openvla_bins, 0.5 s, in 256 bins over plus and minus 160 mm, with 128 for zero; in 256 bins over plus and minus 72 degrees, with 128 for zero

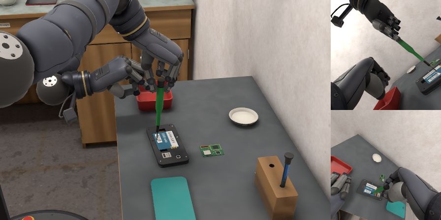R -10 -49 896, -7 85 52, 99 1 12, 3, tips 15 35 125, 15 61 125, 7 45 62, -10 43 56, -22 42 51. L -38 -53 1025, 81 30 51, -55 70 45, 0, tips 21 -44 80, 18 -46 124, 6 -43 74, -10 -40 66, -22 -39 59. Base. Camera 1489, -1 -83 -56

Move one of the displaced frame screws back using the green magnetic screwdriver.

138 124 139 117 120 139 0 128 128 128 128 128 128 128 128 128 128 128 128 128 128 128 128 128 128 128 128 128 0 128 128 128 128 128 128 128 128 128 128 128 128 128 128 128 128 128 128
